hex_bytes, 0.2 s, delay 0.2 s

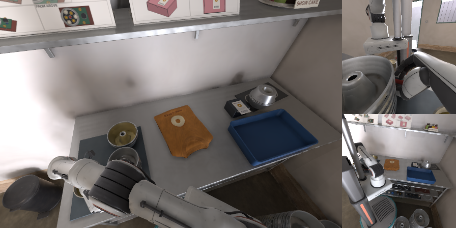R -212 747 138, 62 77 17, 45 -18 -87, 33, tips 21 37 177, 34 92 178, 9 92 178, -14 57 93, -30 55 84. Base. Head 26 50. Camera 1645, 0 77 64, 100 0 0

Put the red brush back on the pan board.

8108077F2800800800C9C80781B803800800800800800800800800800800800800800800800800800
